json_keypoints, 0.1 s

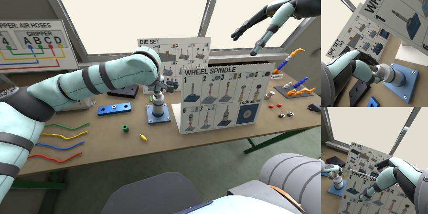R 379 -312 386, 12 46 -88, 97 -26 0, 81, tips 13 -10 103, 18 89 104, 3 90 105. L 470 -114 161, -1 1 -100, -84 54 1, 29, tips 13 -19 105, 20 -61 106, 4 -59 105. Base. Head -15 44. Camera 148 -23 491, 59 -19 -79, -26 -96 4
{"right": {"points": [364.3, -366.4, 491.6, 329.9, -298.9, 385.8, 427.2, -324.6, 385.7], "thumb": [12.7, -10.4, 103.3], "index": [17.8, 89.0, 104.3], "middle": [3.4, 89.6, 105.3]}, "left": {"points": [470.5, -114.9, 280.5, 449.3, -100.4, 160.8, 490.3, -126.7, 160.3], "thumb": [13.1, -18.7, 104.9], "index": [20.0, -60.8, 105.7], "middle": [4.4, -59.3, 105.0]}, "base": [0.0, 0.0, 0.000], "head": [-0.268, 0.764]}

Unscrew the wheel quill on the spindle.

{"right": {"points": [364.1, -367.4, 491.4, 329.8, -299.9, 385.6, 427.0, -325.6, 385.4], "thumb": [12.6, -10.3, 103.3]}, "left": {"points": [470.8, -115.0, 280.6, 458.3, -92.7, 160.7, 483.1, -136.5, 160.5], "thumb": [13.1, -18.3, 104.9], "index": [20.0, -61.3, 105.7], "middle": [4.5, -60.0, 105.0]}, "base": [-0.1, 0.0, 0.000], "head": [-0.267, 0.763]}
